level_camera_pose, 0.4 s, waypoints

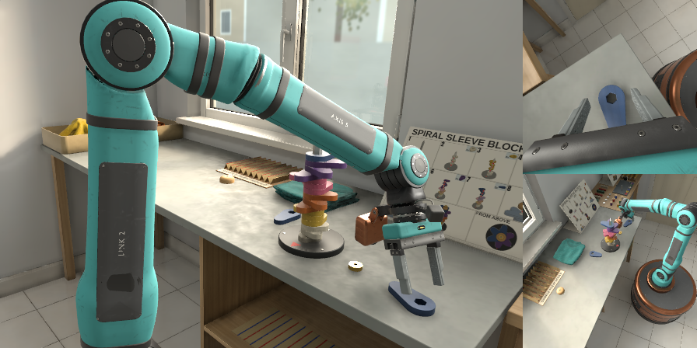R 324 414 695, 18 91 -38, -91 0 -42, 73. Base. Camera 467, 1 28 96, 100 -3 0
R581603424518591462409500458073 B500500500

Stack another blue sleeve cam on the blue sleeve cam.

R581612424517591462409500459073
